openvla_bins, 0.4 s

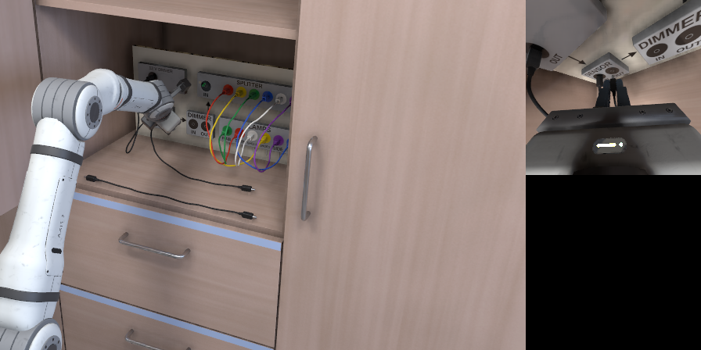R -269 -143 1612, -11 13 99, 73 68 -1, 11. Base. Camera 655, 5 -90 -43

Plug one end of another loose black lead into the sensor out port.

132 124 138 128 128 128 0 128 128 128
